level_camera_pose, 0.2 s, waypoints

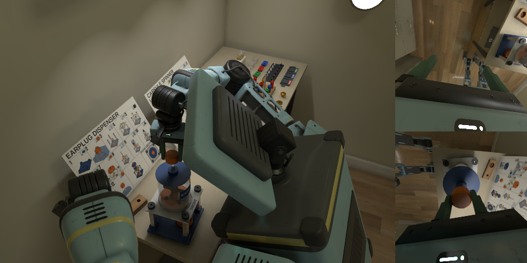R -75 709 749, 0 100 0, -99 0 15, 43. L -199 692 416, 0 100 1, 42 -1 91, 110. Base. Camera 1048, 0 63 78, 100 -1 0
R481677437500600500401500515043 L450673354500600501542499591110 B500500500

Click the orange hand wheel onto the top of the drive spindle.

R482681437500600499401501516033
